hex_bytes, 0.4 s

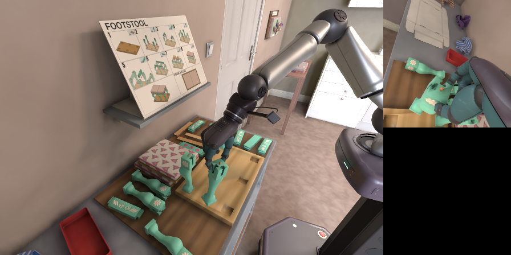R 78 397 413, -3 100 -5, -82 -6 -57, 20, tips 16 22 124, 14 69 125, 6 45 63, -11 43 56, -22 42 51. Base. Camera 659, 1 55 84, 100 -1 0

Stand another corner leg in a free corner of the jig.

7113F86AE7ED830BAEF37800800800800800800800800800800800800800800800800800800
